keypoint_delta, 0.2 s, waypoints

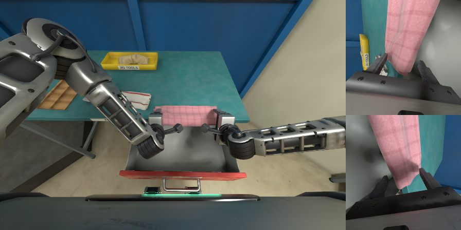R 191 443 281, 0 62 79, 0 -79 62, 83. L -62 444 282, 0 61 79, 0 79 -61, 83. Base. Head 0 55. Camera 1298, 0 82 57, 100 0 0

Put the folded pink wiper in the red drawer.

R500499515500500500500500500 L500499515 B500500500
